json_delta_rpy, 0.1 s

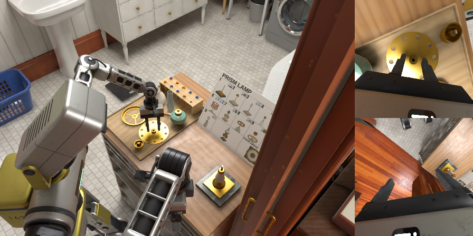R 388 -110 399, 0 0 -100, 0 100 0, 110. L 306 462 37, 2 -31 -95, -100 -6 0, 42. Base. Camera 378 -453 1151, 3 66 -75, 100 -5 0

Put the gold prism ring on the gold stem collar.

{"left": {"position": {"x": 0.1, "y": 0.1, "z": -3.4}}}
